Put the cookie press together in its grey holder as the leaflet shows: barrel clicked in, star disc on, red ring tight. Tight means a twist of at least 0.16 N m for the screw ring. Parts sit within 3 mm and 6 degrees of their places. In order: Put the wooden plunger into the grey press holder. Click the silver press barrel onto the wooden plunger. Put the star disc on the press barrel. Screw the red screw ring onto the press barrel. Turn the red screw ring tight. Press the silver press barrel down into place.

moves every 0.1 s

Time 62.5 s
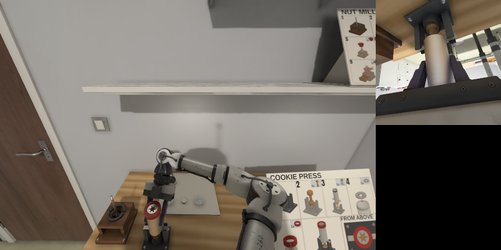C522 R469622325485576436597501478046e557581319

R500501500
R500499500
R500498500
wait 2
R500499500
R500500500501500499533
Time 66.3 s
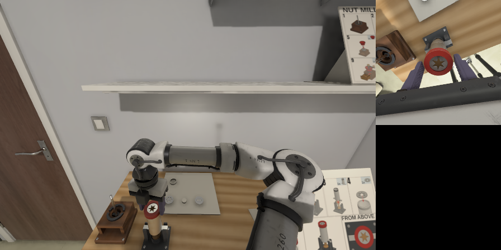C522 R469606326500600500597500478063e558551309

R501470497
R500459493
R499460482e498493498
R499471467e500503503
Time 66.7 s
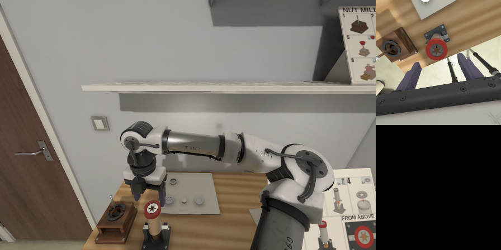C522 R469591322500600500597500477077e557546307

R500485462e501502501
R500494467500500500500
R500499478
hold
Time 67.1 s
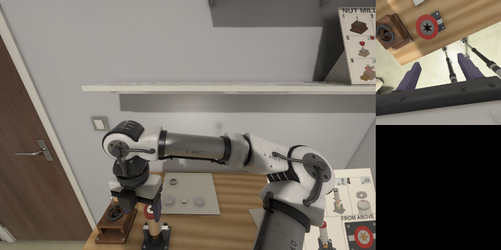C522 R469587309500600501597500478077e558546306

R500501498
hold
hold
hold
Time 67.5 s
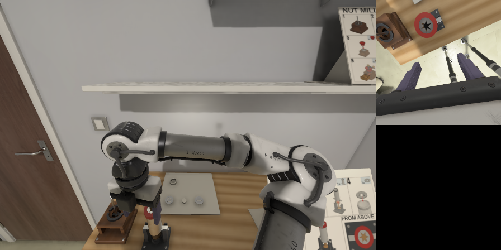C522 R469587308500600500597500478077e558546306

hold
hold
hold
hold
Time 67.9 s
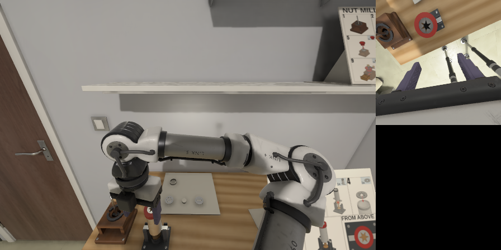C522 R469587308500600500597500478077e558546306

hold
hold
hold
hold
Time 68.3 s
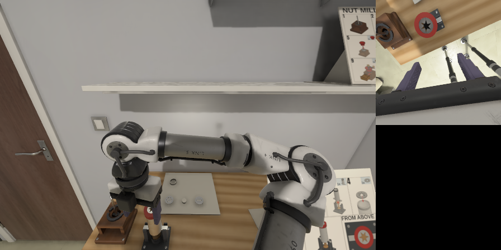C522 R469587308500600500597500478077e558546306

done
